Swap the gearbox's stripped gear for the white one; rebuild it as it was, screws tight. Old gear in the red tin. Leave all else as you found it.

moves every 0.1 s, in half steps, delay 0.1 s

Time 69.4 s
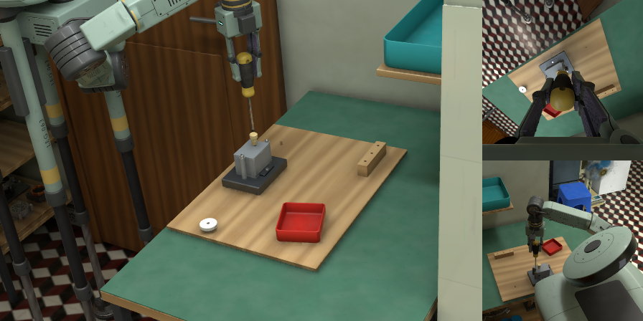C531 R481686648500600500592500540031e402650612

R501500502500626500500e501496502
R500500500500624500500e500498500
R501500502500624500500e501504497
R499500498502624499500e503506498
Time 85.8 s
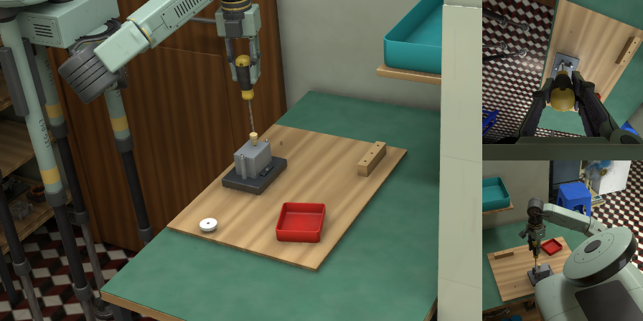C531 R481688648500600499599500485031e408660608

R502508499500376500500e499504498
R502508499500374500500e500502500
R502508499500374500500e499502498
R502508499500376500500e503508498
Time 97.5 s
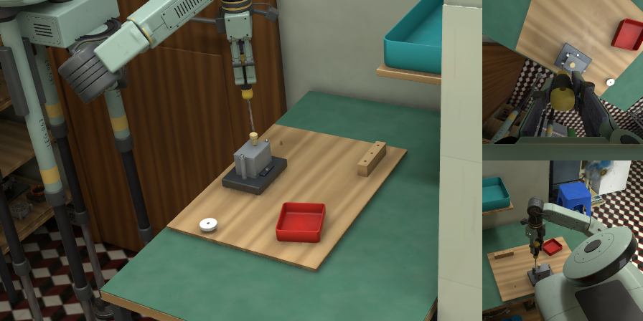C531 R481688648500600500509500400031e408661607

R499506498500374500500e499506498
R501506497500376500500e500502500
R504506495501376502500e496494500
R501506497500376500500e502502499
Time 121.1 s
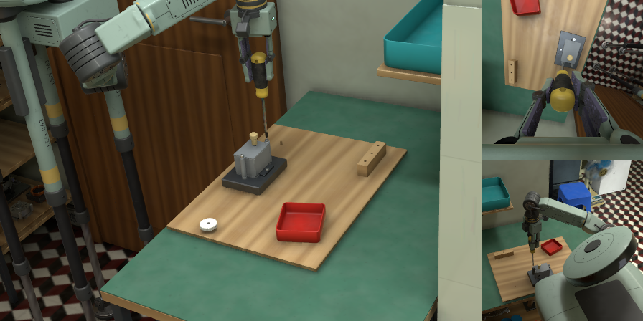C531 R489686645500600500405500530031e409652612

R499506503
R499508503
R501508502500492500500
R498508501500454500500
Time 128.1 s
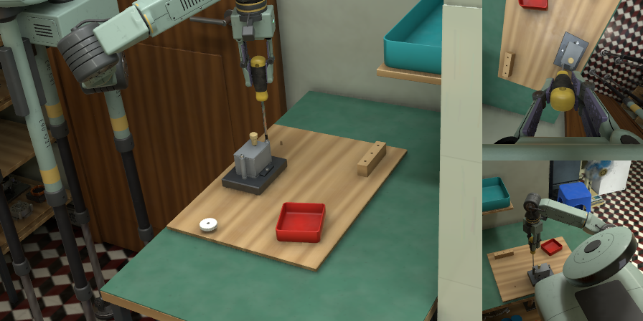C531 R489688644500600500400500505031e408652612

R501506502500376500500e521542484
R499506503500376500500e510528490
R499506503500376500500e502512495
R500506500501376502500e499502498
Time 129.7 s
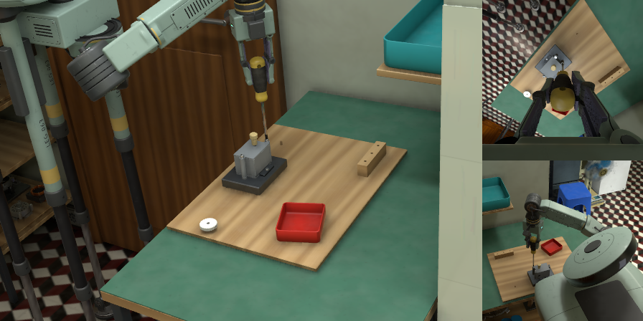C531 R488688644501600500594499535031e412660608

R499508503498374501500e503506498
R501508502498376501500e500498500
R501508497501384502500e502504499
R501508497501426502500e505512497
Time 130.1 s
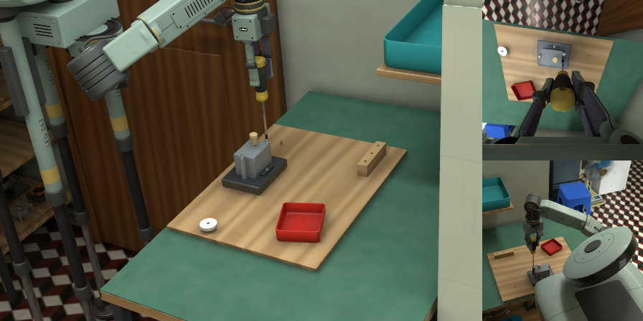C531 R488688644501600499532500595031e412660608

Re505510497
hold
R502508499501500502500
hold
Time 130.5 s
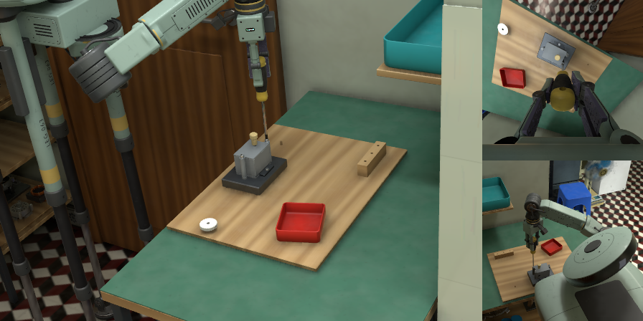C531 R488688644501600500510500600031e413661608

hold
R500498500
R500488500
R500486500
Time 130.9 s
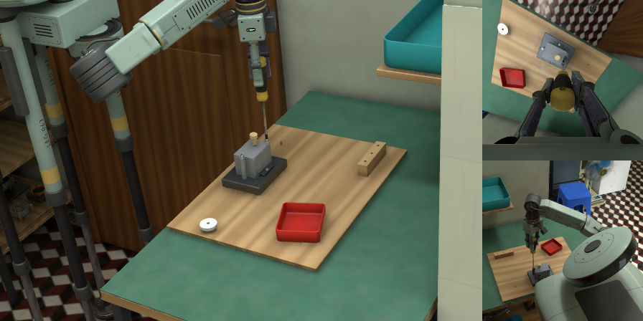C531 R489688644500600500510500600031e413661608

R500490500500508500500
R500496500500550500500
R500498500500596500500e472454516
R497498502499618498500
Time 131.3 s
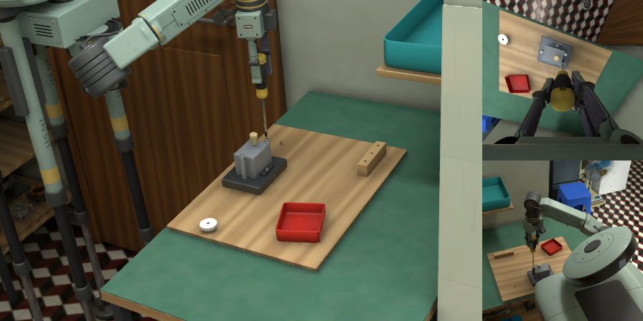C531 R489686644500600500532500595031e413659609

R499498503499624498500e477460517
R503500501500626500500e488478511
R500500500502622499500e497494504
R500500500500622500500e499502498
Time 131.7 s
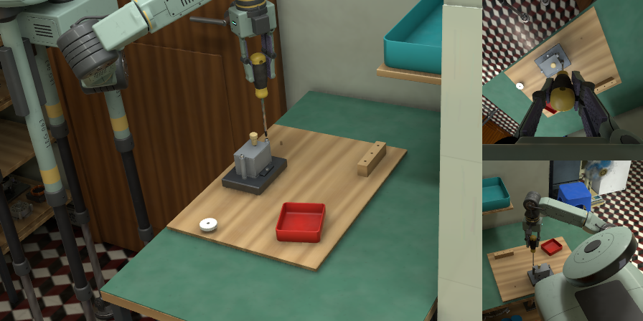C531 R489686644500600500594500535031e408650613

R502500499500624500500e503506496
R502500499500624500500e500500500
R500500500500624500500e498498501
R500500500500622500500e499502498
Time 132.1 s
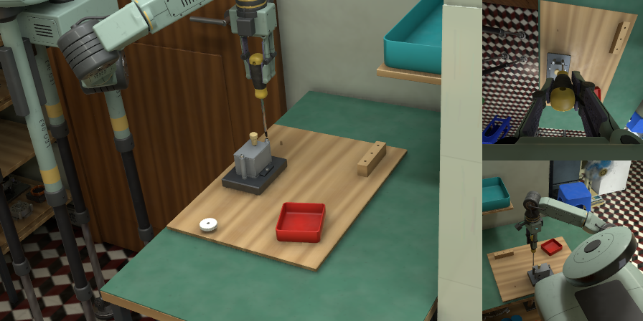C531 R489686644500600500586500449031e408651613

R502500499500624500500e497500499
R502500499500624500500e500500500
R500498500500624500500e501504497
R498498501499626498500e503506496
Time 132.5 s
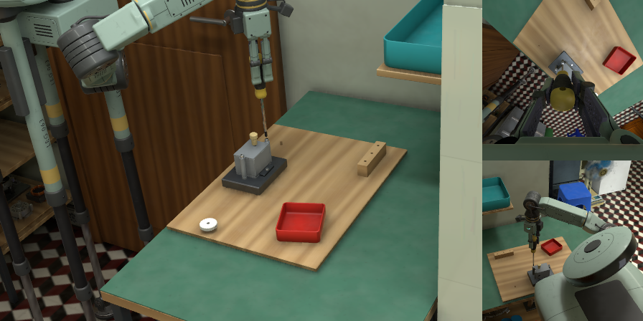C531 R489686644500600500514500401031e408650613

R500500500500624500500e498500501
R500500500500622500500e497494504
R500500500500622500500e500500500
R499500498500624500500e500500500
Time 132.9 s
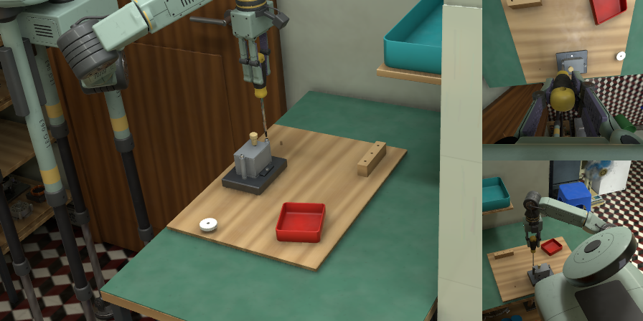C531 R489686644500600500431500427031e408651613

R500500500500626500500e500502500
R500498500500624500500e500500500
R500498500500614500500e504508495
R499500498500576500500e503510494
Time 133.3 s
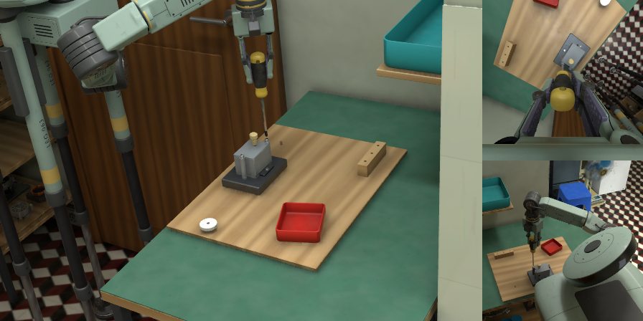C531 R489686644500600500400500508031e408651613

R500502500500528500500
hold
hold
R500502500500500500500
R500506500
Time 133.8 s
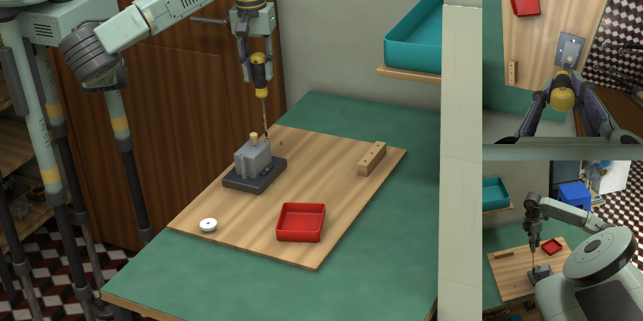C531 R489686644500600500405500530031e409652612

R500510500
R500510500500492500500
R500506500500454500500
R500504500500412500500
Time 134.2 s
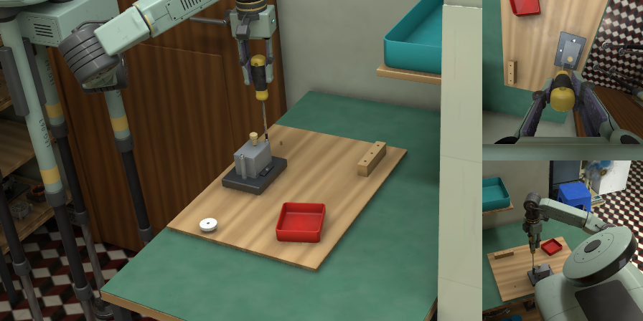C531 R489688644500600500404500528031e408653611

R500504500500390500500
R500506500500386500500e515530490
R498506501500386500500e508520493
R498506501500386500500e503510496
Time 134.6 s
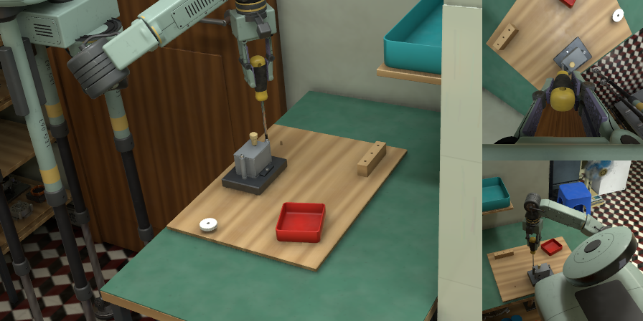C531 R489688644500600500408500460031e412660609

R502506499501386502500e500502500
R502506499501386502500e502504499
R502506499501384502500e497500499
R498506501500384500500e499504498
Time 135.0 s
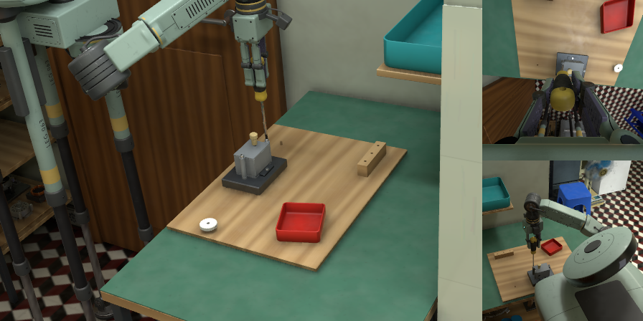C531 R489688644500600500466500406031e413661609

R498506501500386500500e496504497
R497506499500384500500e497502499
R501506497501386502500e501504497
R501506497501388502500e499502498
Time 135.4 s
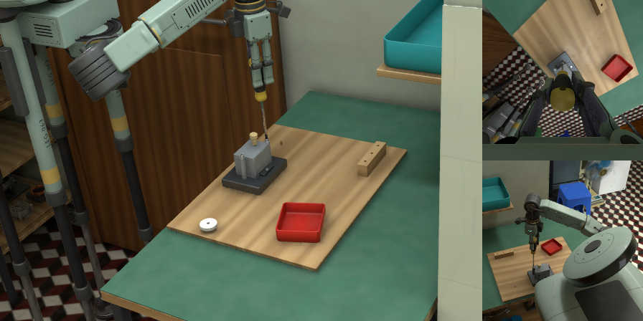C531 R488688644501600500548499412031e412660608

R501506497501384502500e502502499
R499506498500386500500e497502499
R499508498500386500500e498498501
R501508502498384501500e502504499
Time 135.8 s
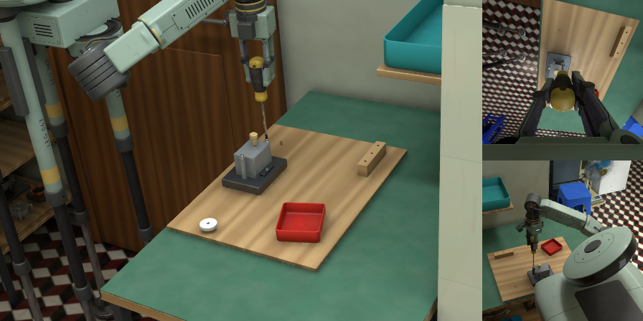C531 R488688644501600500596500474031e412661608

R500508500498386501500e500500500
R500508500498384501500e502504499
R501508497501384502500e499504498
R503508496501386502500e497500499
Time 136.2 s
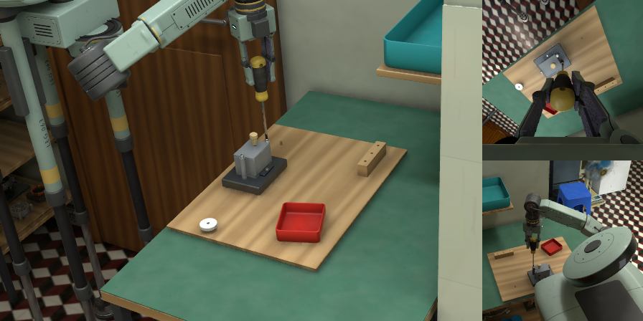C531 R488688644501600500584500553031e412661608

R503508496501384502500e501504497
R499508498500392500500e496498500
R500508500500430500500e494494501
R500508500500470500500e494494501
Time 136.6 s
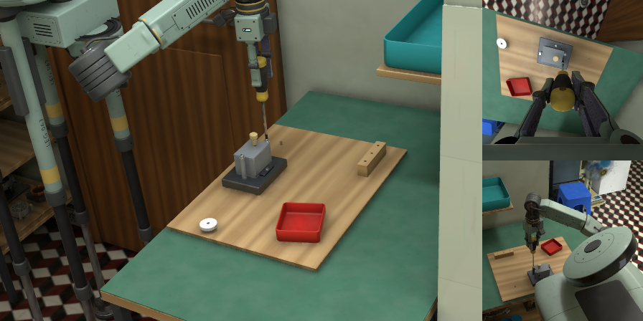C531 R488688644500600500521500598031e412660608

Re500500500
hold
R501506497
R502496499
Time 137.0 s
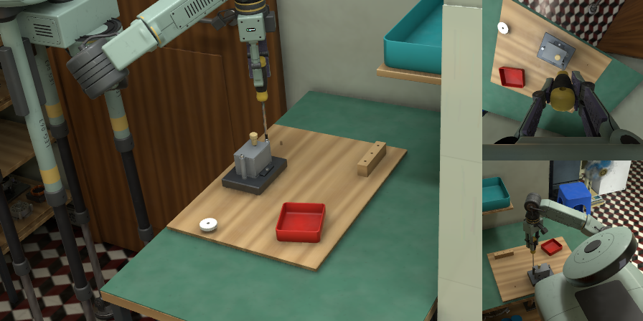C531 R488688644500600500508500600031e412660609

R500488500
R500484500
R499490498500508500500
R500496500500550500500
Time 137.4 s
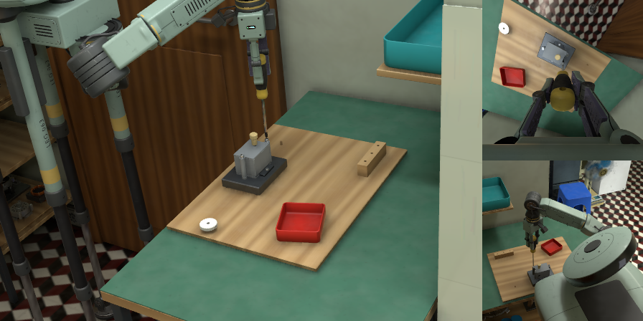C531 R489686644500600500508500600031e412659609

R498500501500596500500
R501498502500620500500
R501498502500622500500e481466515
R503500501500624500500e494488506
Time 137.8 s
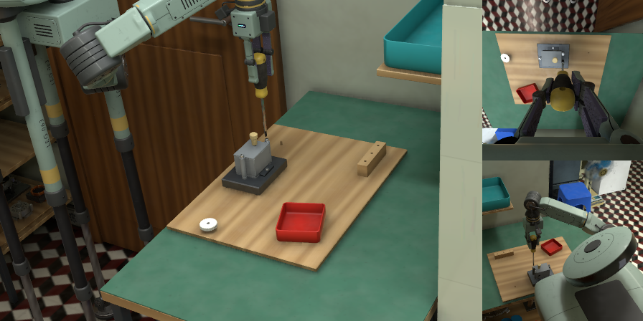C531 R488686644500600500560500580031e409652612

R502500499500624500500e501504497
R502500499500624500500e499502498
R500498500500626500500e498500501
R500500500500624500500e500502500
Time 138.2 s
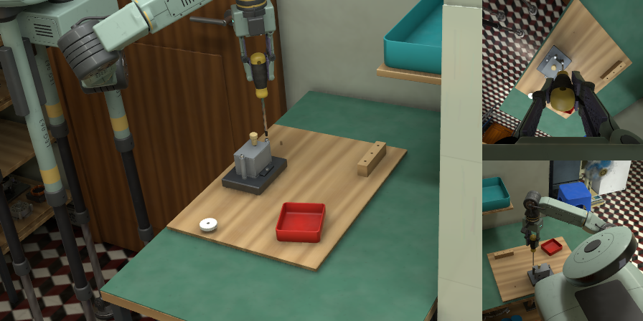C531 R489686644500600500600500503031e408651613

R499500503499624498500e498498501
R500500500500624500500e500498500
R500500500500626500500e502502499
R502500499500624500500e503506496
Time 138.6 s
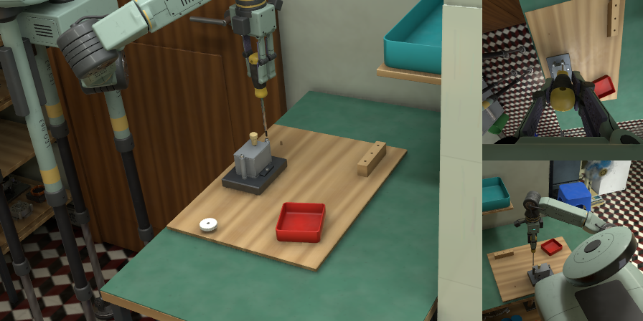C531 R489686644500600500565500424031e408650613

R502500499500624500500e500500500
R500498500500622500500e497496502
R499500498500624500500e498500501
R499500498500626500500e497500499
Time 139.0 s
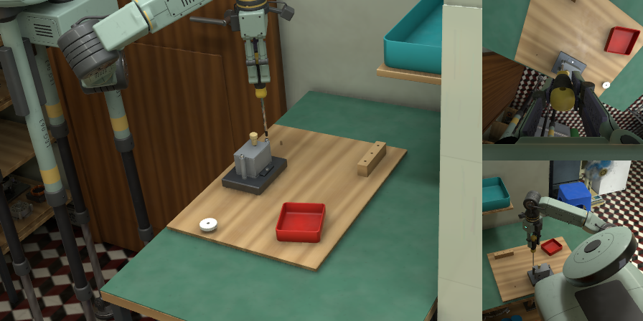C531 R489686644500600500482500402031e408650613

R500500500500624500500e499502498
R500498500500624500500e500500500
R500500500500626500500e501504497
R499500498500624500500e499502498
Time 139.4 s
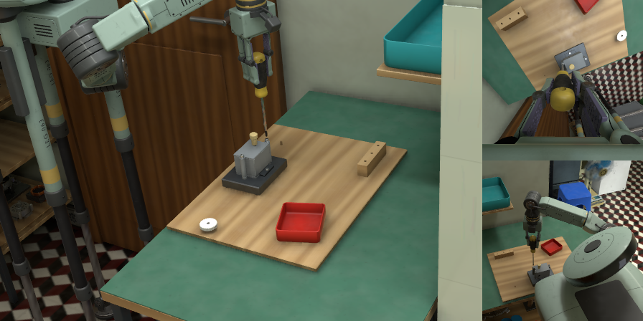C531 R489686644500600500412500453031e408651613

R497500499500616500500e498498501
R498498501500574500500
R500498500500530500500
R500500500
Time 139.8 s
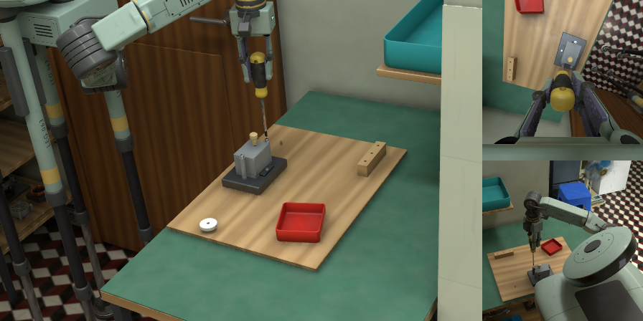C531 R489686644500600500404500526031e407650613

hold
R500500500500500500500
R501504502
R501510502
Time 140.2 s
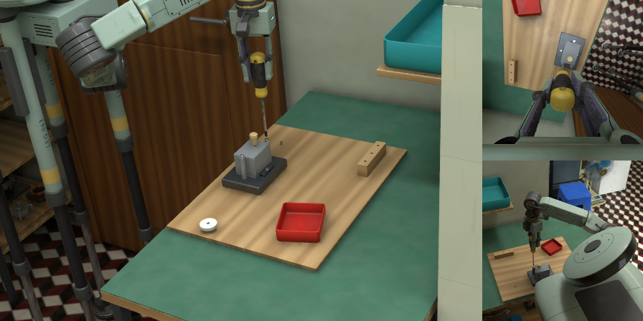C531 R489686644500600500404500528031e407650613

R501512502
R500508500500492500500
R500506500500452500500
R500506500500406500500e524550477
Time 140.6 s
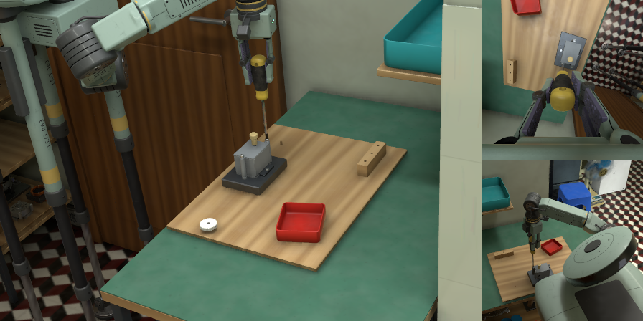C531 R489688644500600500404500527031e407650613

R501506502500380500500
R499508503500374500500e521542484
R498508501500374500500e510522492
R502508499501376502500e501506497
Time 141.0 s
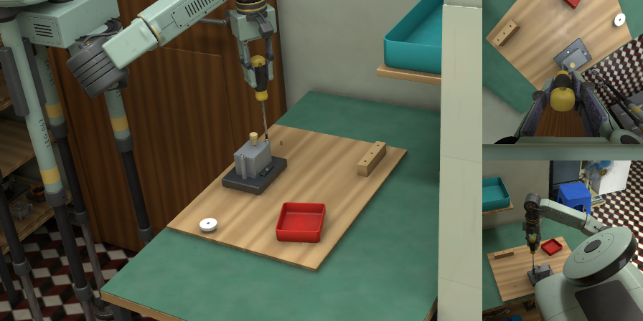C531 R489688644500600500412500453031e412659609

R502508499501376502500e502504499
R502508499501376502500e503506498
R500508500500376500500e499504498
R500508500500376500500e496498500
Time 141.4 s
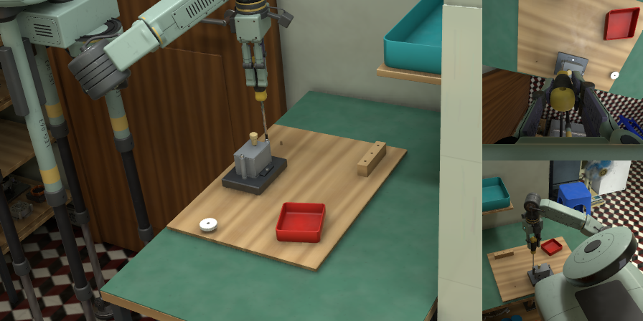C531 R489688644500600500481500402031e413660609

R500508500500376500500e499506498
R500508500500374500500e499504498
R499508498500376500500e499502498
R499508498500376500500e501504497
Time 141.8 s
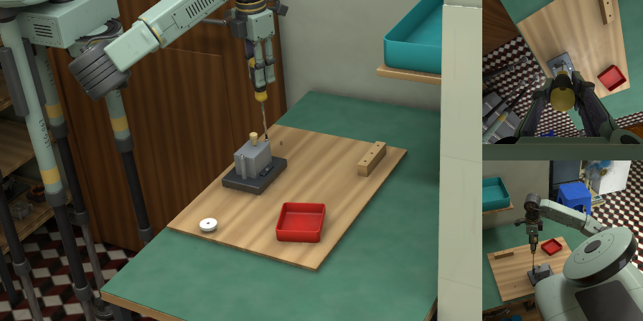C531 R489688644500600500564500423031e413660609

R499508498500376500500e502504499
R504508500499376503500e502504499
R504508500499376503500e502502499
R499508498500374500500e496496500
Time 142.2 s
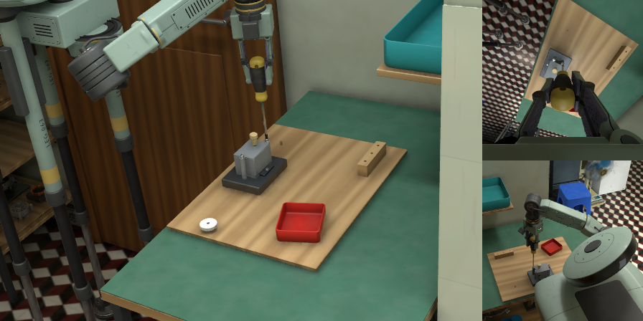C531 R489688644500600500600500501031e413660608

R500508500500376500500e496506497
R500508500500376500500e499506498
R503508498501376502500e500500500
R502508499501382502500e498506497
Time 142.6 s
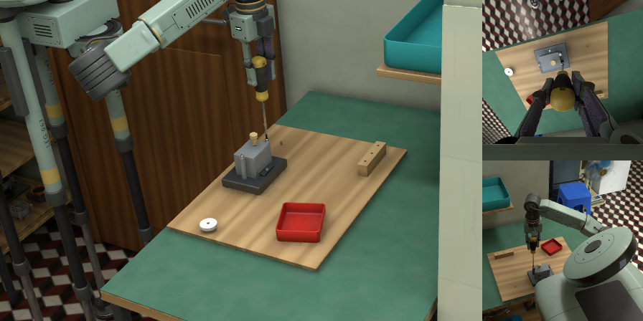C531 R489688644500600500562500578031e413660609

R500508500500426500500e502512495
R500508500500470500500
hold
hold
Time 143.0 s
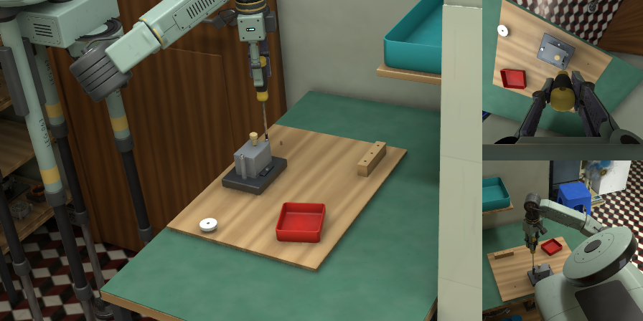C531 R489688644500600500511500599031e413661608

R502498499
R500488500
R501486502
R501486502
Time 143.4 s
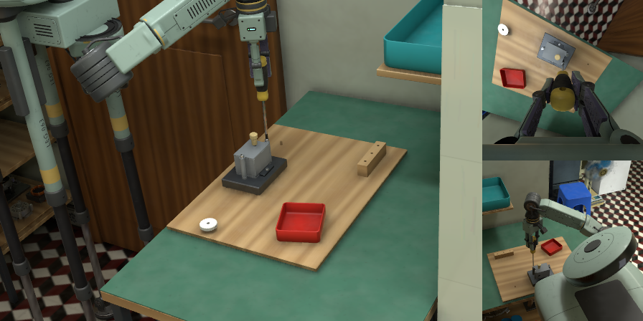C531 R489687644500600500510500599031e413661608

R502480499500502500500
R503470501500508500500
R503468501501524497500
R510478501503544496500
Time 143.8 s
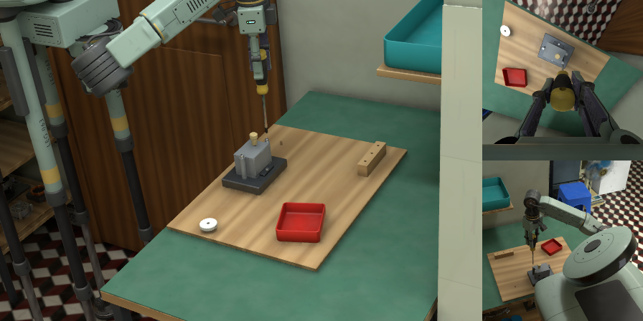C531 R489683644500600500513500599031e414658610

R519492501504570495500
R528504505505590497500e489464517
R530508504507598496500e493470516
R527508503509600495500e502494503
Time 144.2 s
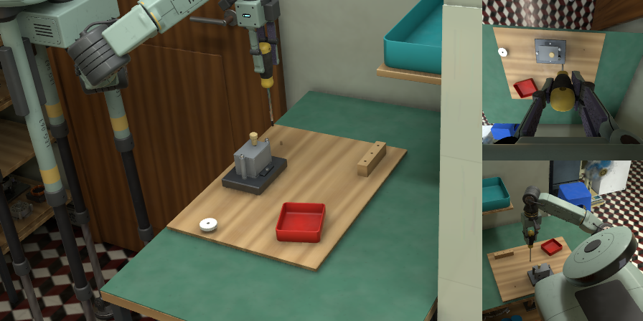C531 R493681645503600502556497583031e413652612

R528508501511602496500e511512496
R528508501512602498500e514512497
R529508502512602498500e514512497
R528508505511600499500e511506499
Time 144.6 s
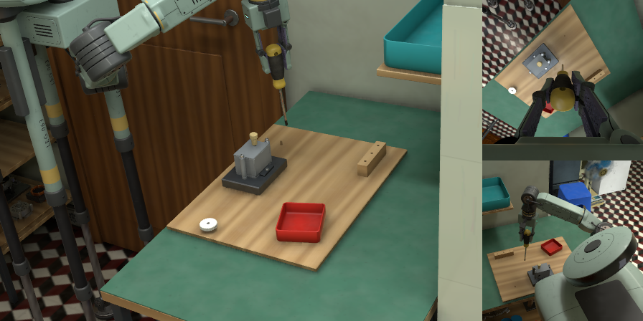C531 R499682645507600506597492524031e414653613

R526508506513600499500e513510499
R527510503516602500500e512508500
R530508504517602502500e514514497
R530506504517600502500e515510498
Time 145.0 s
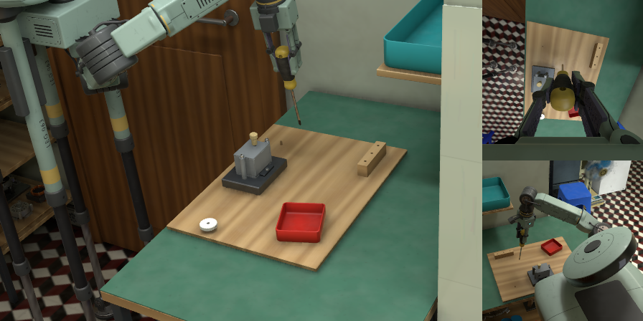C531 R504684646512599508588493454031e417654613

R528508501520598503500e514514497
R527510503520600503500e511510499
R528508505521600504500e514516497
R530508504522600506500e515514498
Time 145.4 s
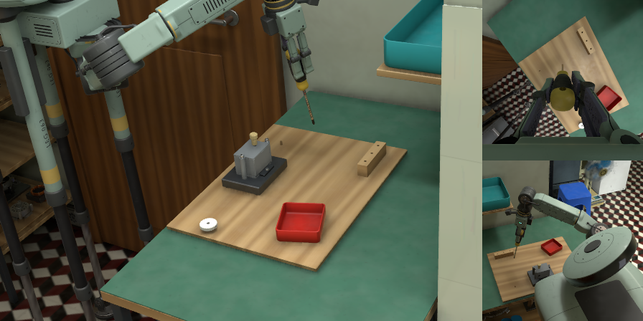C531 R510686646516598511536505407031e420657612

R529508502523598505500e511510499
R527508503523598505500e512514498
R527508503526598506500e511510499
R530508504527598508500e515518498
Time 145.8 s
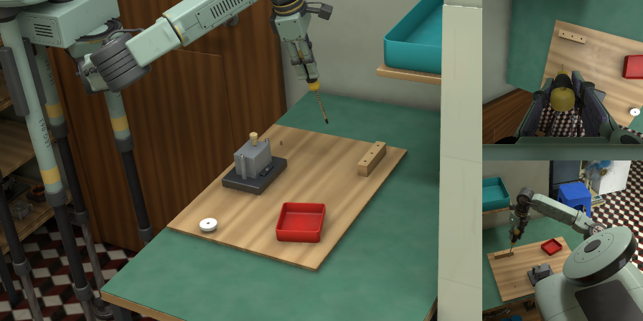C531 R516688647521597514467520408031e423660612

R529508502528598510500e513512499
R528508505528596510500e508502502
R526508502531596510500e512510500
R526508506531598510500e512512500
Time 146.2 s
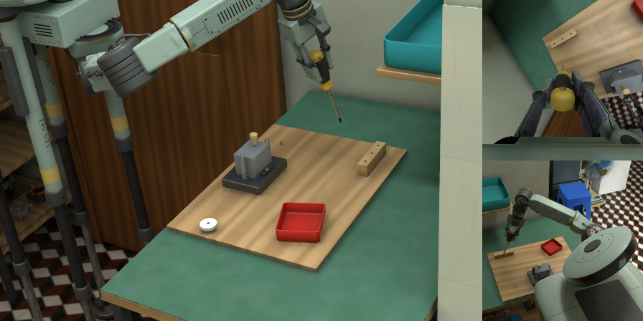C531 R522690648525595517415530457031e426661612

R527508503534598511500e508502502
R527508503534594511500e503488505
R529506502535594513500e504486507
R527510503535590513500
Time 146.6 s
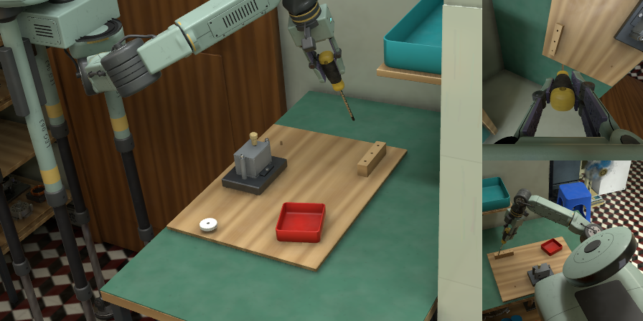C531 R528691649530593520407524529031e427662613

R523520504532582512500
R519530501526568511500
R514548501518544508500
R507564501509518504500
